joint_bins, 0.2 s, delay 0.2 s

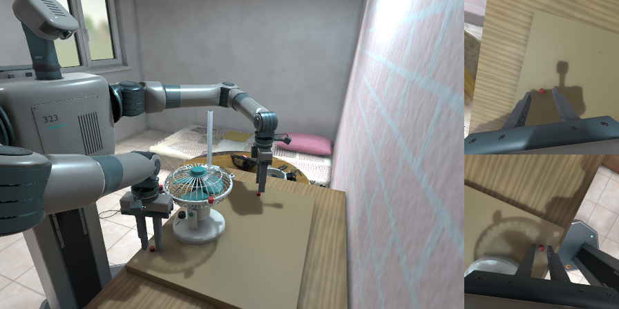R joints 97 12 -112 126 -96 70 -1, 399 5 48, 0 0 -100, -90 -43 0, 30. L joints 82 70 -88 109 85 -86 -107, 531 448 77, 0 0 -100, 56 -83 0, 56. Torso joints 674. Base. Camera 889 -386 611, -46 79 -41, 85 52 3

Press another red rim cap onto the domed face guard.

128 128 128 128 128 128 128 59 128 128 128 128 128 128 128 111 128 128 128 128
